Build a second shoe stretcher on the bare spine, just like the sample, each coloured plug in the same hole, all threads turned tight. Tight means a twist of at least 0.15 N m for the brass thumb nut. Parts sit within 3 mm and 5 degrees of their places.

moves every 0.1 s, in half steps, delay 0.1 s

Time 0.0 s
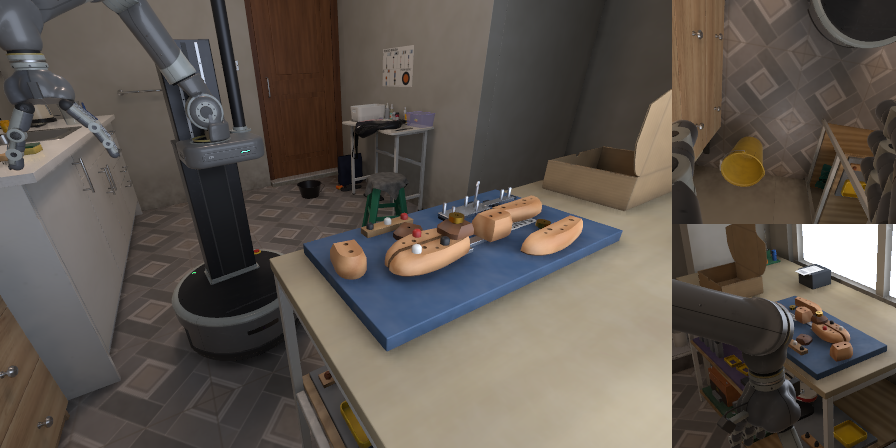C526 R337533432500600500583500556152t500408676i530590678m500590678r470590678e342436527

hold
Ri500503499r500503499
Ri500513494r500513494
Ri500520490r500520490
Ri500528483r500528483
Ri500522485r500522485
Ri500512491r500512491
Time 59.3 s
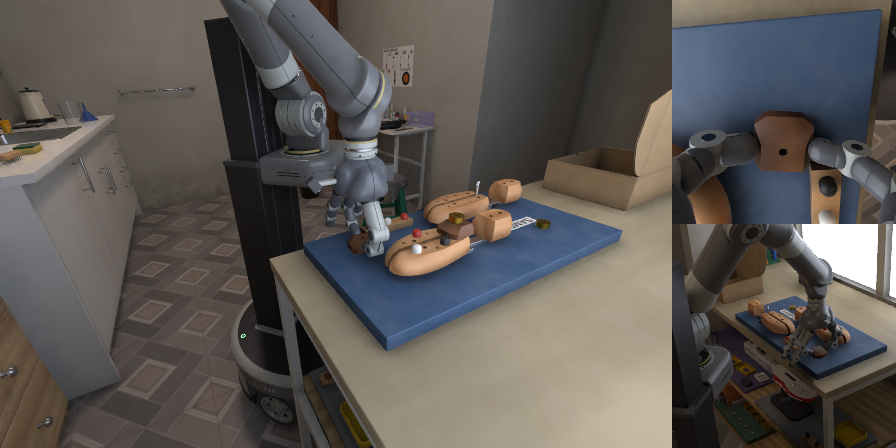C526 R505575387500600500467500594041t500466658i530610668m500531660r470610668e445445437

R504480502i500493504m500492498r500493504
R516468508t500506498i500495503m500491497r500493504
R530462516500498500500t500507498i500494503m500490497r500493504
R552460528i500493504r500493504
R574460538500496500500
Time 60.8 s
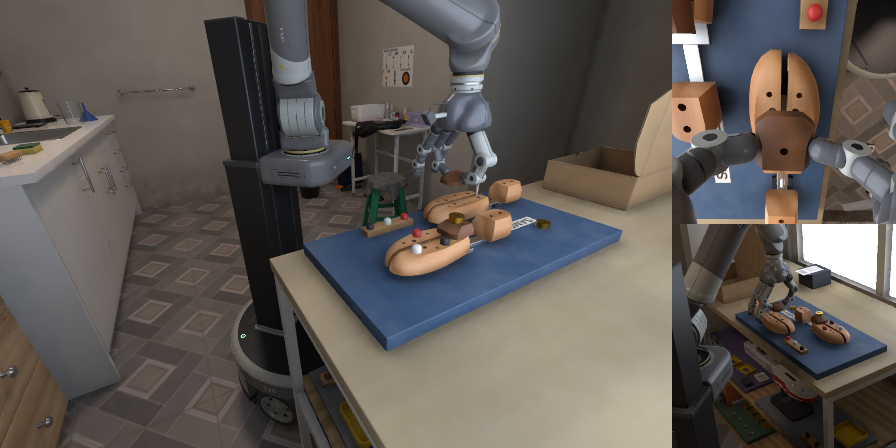C526 R565553420501600501457499590041t500467659i530596676m500531660r470595676e475442437

R568500536500496498500
R550506528
R526510514500498498500
R510514506
hold
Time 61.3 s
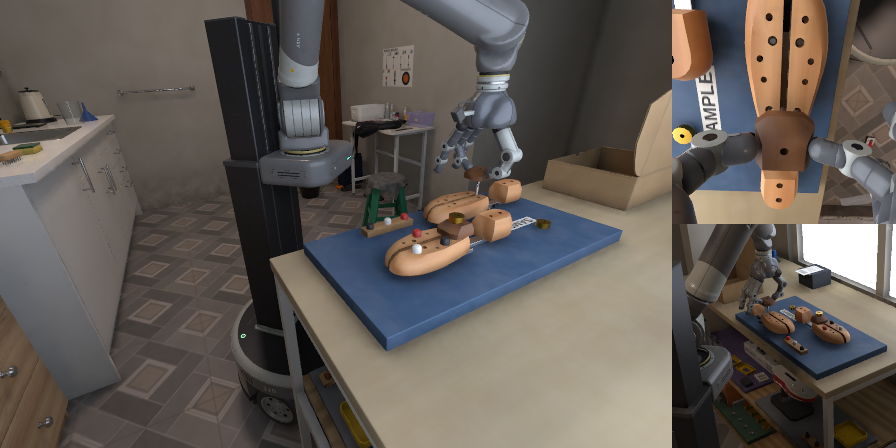C526 R575555425501600501455499589041t500467659i530596676m500531660r470595676e485445434

R500502500
hold
hold
R500502500
R500504498502500500500
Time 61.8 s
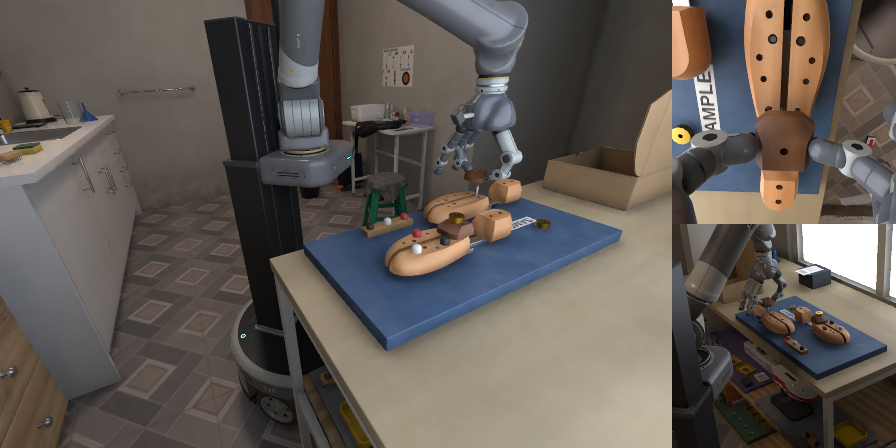C526 R575555425501600501455500589041t500467659i530596676m500531660r470595676e484445434

R500506498502500502500
R500508498
R502508500
R500508500
R500510500
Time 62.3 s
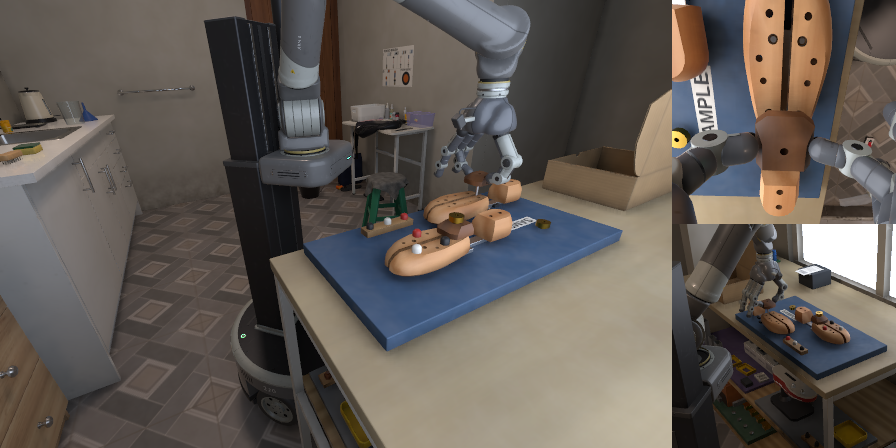C526 R575558425501600502455499589041t500467659i530596676m500531660r470595676e486446432

R500510500
R500508500
R500508500
R500510500
R500510500
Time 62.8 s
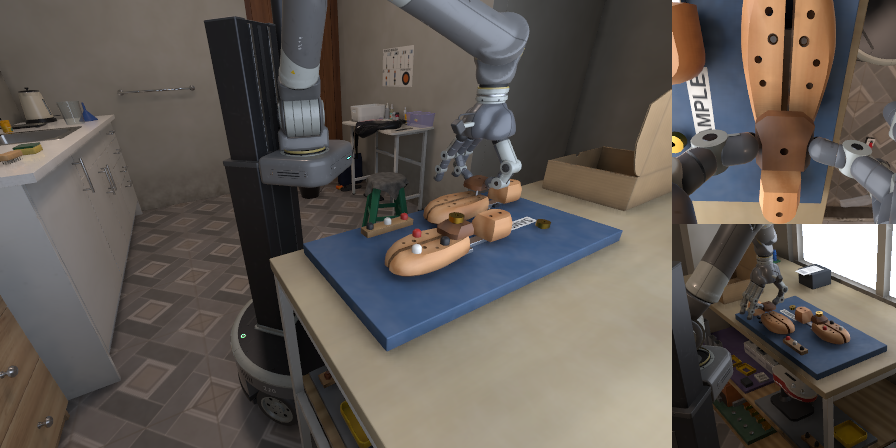C526 R575560425501600502455499589041t500467659i530596676m500531660r470595676e486447431

R500510500
R500510500
R500510500
R500510500
R500510500
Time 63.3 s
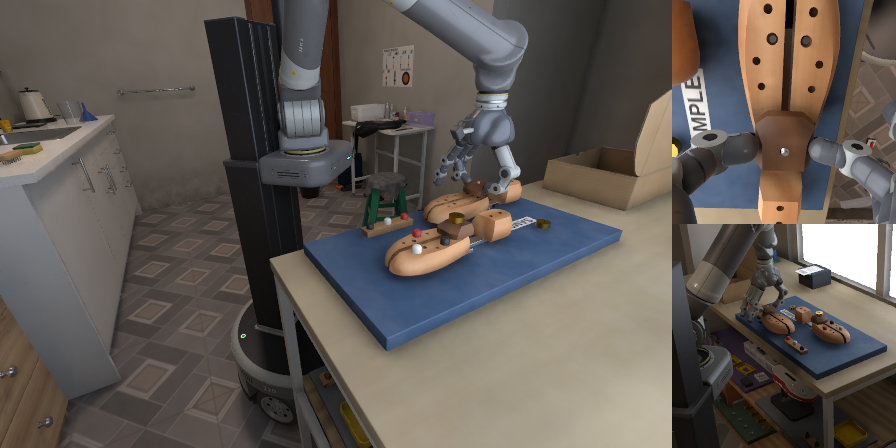C526 R575563425501600502455499589041t500467659i530596676m500531660r470595676e487448430

R500508500
R500508500
hold
hold
R500500500
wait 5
Rt500503499m500495498
R500496500t500500499m500499500
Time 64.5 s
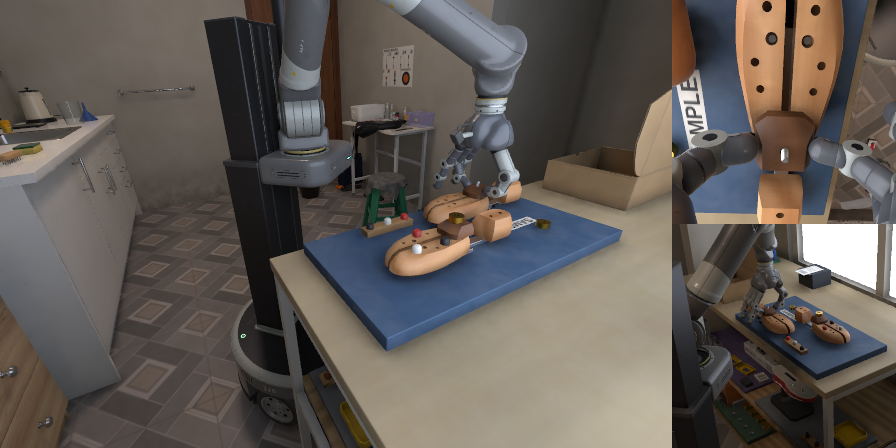C526 R575564425501600502455499589041t500467659i530596676m500531660r470595676e488449430

R500488500t500498500m500502500
R500478498500502500500t500497500m500503500
R506468494500508500500t500495501i500504498m500506502r500504498
R514462486500518500500t500493506i500516491m500506506r500515492
R528462472500534500500t500495505i500517490r500520488
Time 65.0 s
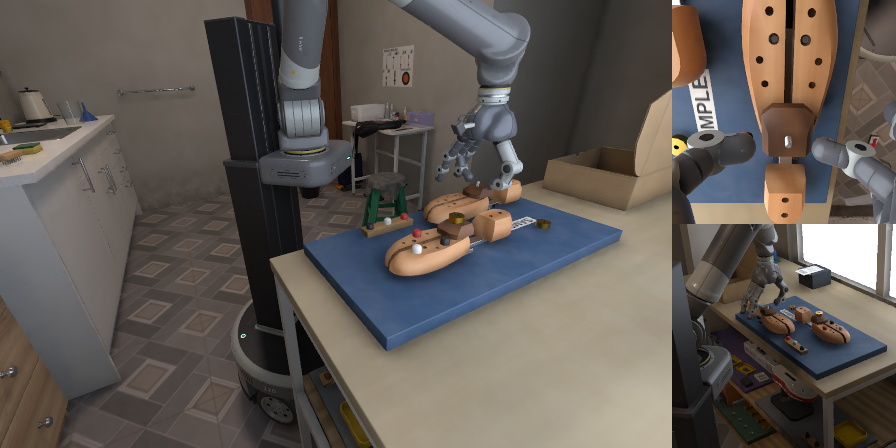C526 R577558423501600502461499592050t500462660i530601674m500536663r470600674e487447432

R542466458500552502500i500516490r500519488
R552480450500562502500i500515489r500515489
R556494446498568500500i500512491
R554508444498568500500r500506495
R554518446498566500500i500503497e554540478
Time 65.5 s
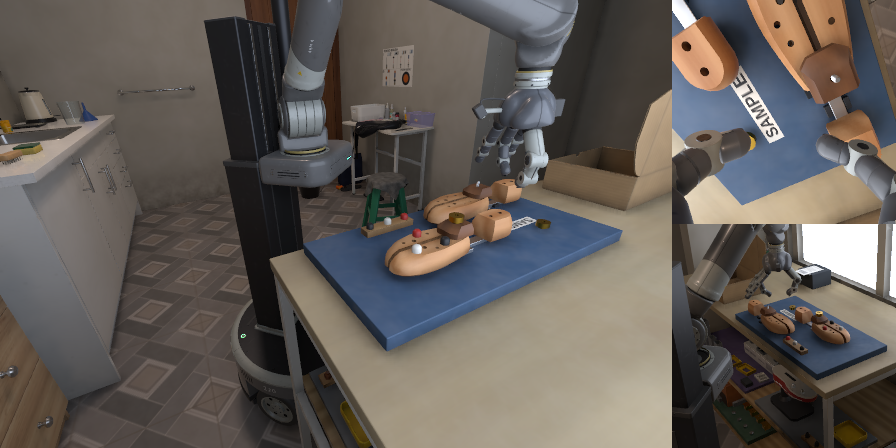C526 R590553409501600501520499598056t500459664i530624658m500538666r470622659e499452430

R550536450498560502500i500501499r500502498
R542550458498552500500i500501499
R530556472498536500500i500504496
R516552484498520500500i500503497
R508540492498510498500i500503497r500501500
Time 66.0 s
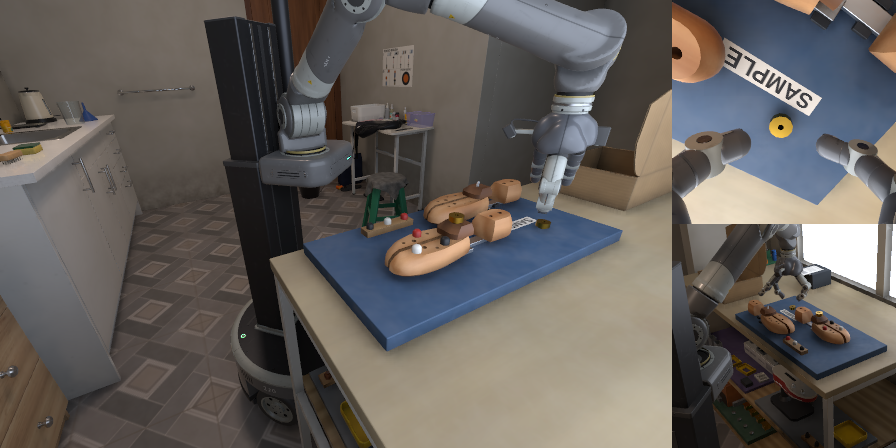C526 R601567399499600501560500580055t500460663i530622659m500538666r470624657e512464425

R502526496
hold
R500504500
hold
hold
R500506502t500502498i500503498m500496494
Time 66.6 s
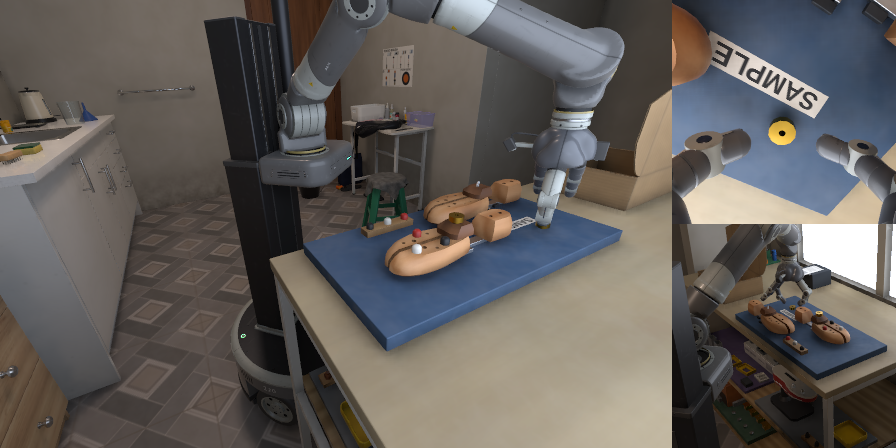C526 R601570399500600500560500580055t500460663i530622659m500538666r470625657e512465424

R500514502t500505495m500495494
R498520500t500505495m500496495
R500522500m500496498
R500520500
R500516500t500501500m500496500
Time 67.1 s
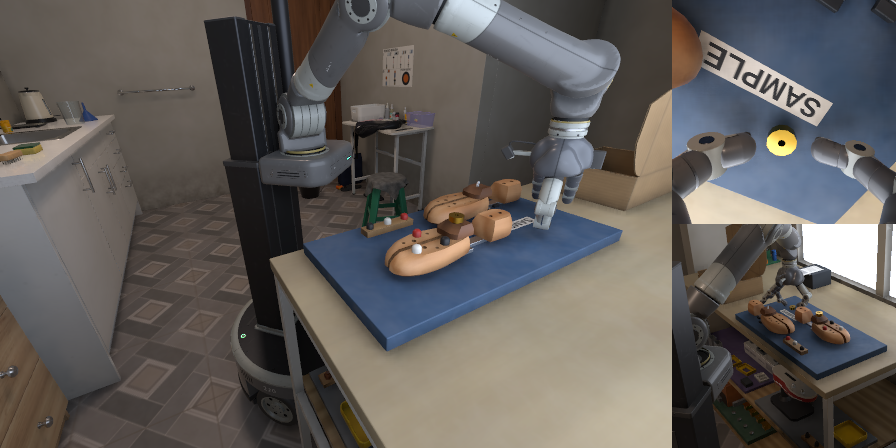C526 R601575399500600500560500580043t500465657i530624657m500531660r470625657e513467423

R500510500t500502500
hold
Rt500503500
hold
Rt500505501m500496500
Rt500512500m500488500
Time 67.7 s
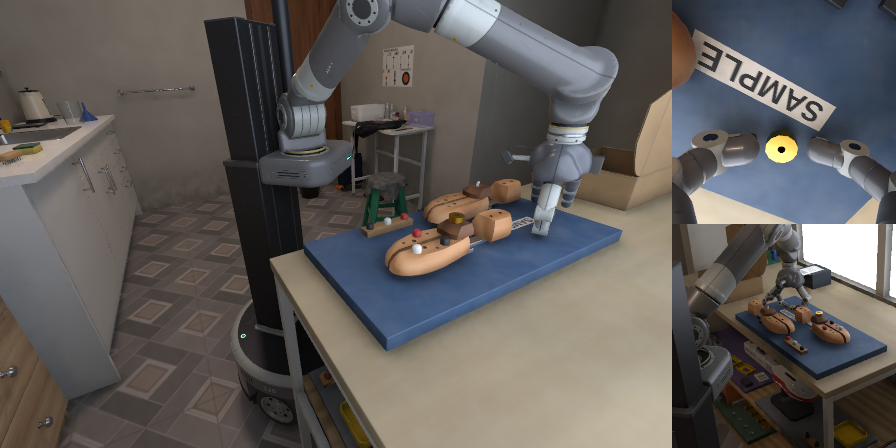C526 R601576399500600500560500580034t500470658i530625657m500527660r470625657e514467423

Rm500488500
Rt500510500m500495500
Rt500496500m500499499
Rt500497499i500497502m500495497r500498502
Rt500499497i500493506m500492495r500494505
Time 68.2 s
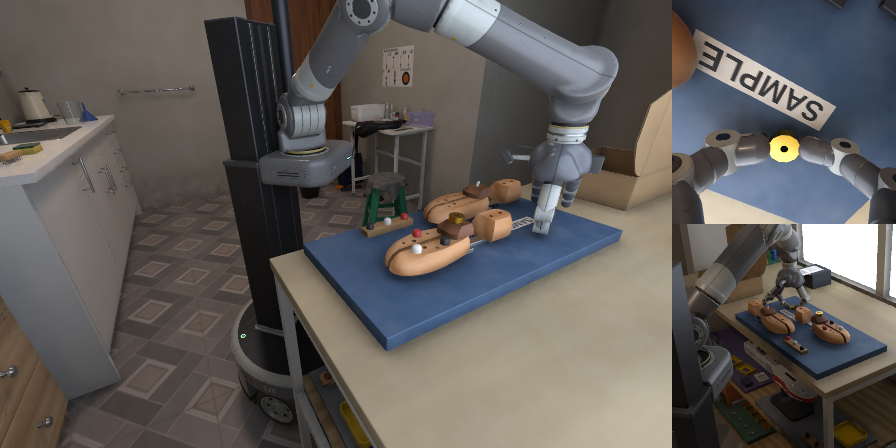C526 R601576399500600500560500580023t500474658i530623658m500520660r470624658e513467423

Rt500502497i500492506m500492496r500492507
Rt500506498i500492506m500493498r500492506
Ri500492506r500492506
Ri500492505r500492506
Ri500492505m500492497r500492505
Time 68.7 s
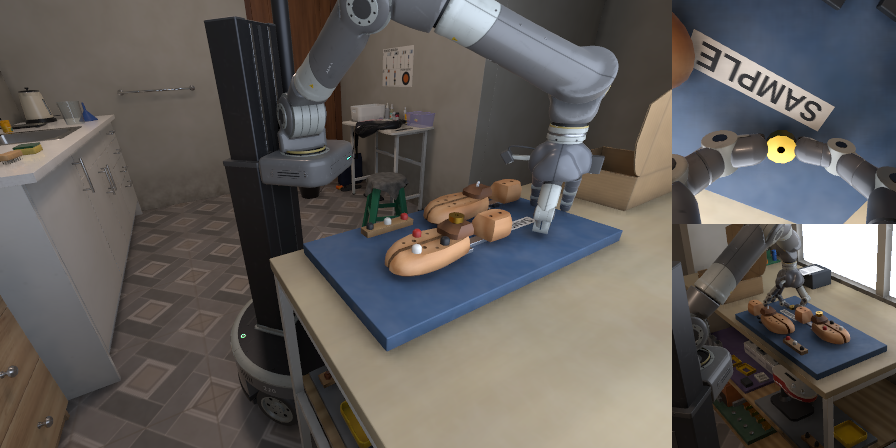C526 R601576400500600500560499580020t500475657i530614665m500519660r470615665e513467423

Ri500492505r500492505
R498500498i500492505r500492505
R498494498i500492505r500492505
R496484500498502502500i500492505r500492505
R490474506498510502500i500492504r500492505
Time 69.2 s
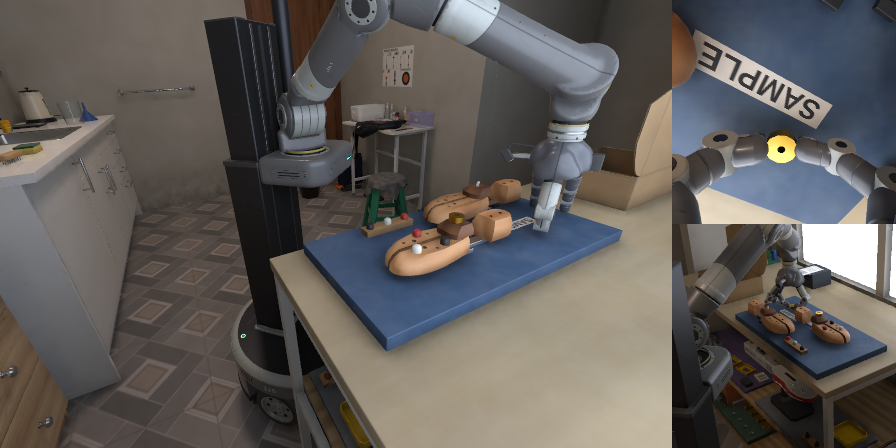C526 R601574400501600501561499580020t500475658i530605671m500519660r470606671e513466423

R482466518498522502500i500493504r500492504
R472458530498536500500i500494503e472458522
R462454538500548500500i500495503r500496502
R454454544502556500500i500496502r500496502
R454456550502560502500
